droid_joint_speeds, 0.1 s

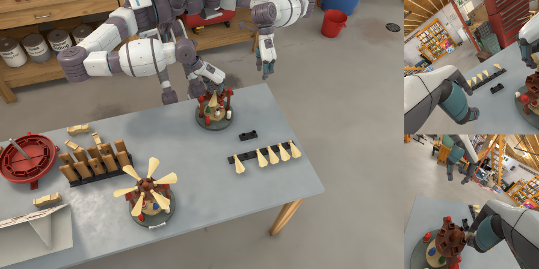R joints 138 50 -89 123 83 -60 33, 644 -35 236, 3 4 -100, 69 72 5, 0, tips 21 45 152, 24 71 155, 9 55 79. L joints 118 59 -60 127 69 -90 56, 658 197 273, 5 -2 -100, -99 13 -5, 22, tips 21 -28 153, 22 -87 155, 9 -54 93. Torso joints 325. Base. Camera 1475 -479 1299, -50 23 -83, 42 91 0

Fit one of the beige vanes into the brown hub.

[0.00, 0.01, 0.00, 0.01, 0.00, 0.00, 0.00, 1.00, 0.000, 0.000, 0.000, 0.000, 0.000, 0.000, 0.000, 0.000, 0.000, 0.00, 0.00, 0.00, 0.00, 0.00, 0.00, 0.00, 0.81, 0.000, 0.000, 0.000, 0.000, 0.000, 0.000, 0.000, 0.000, 0.000, 0.000, 0.000, 0.000, 0.00]
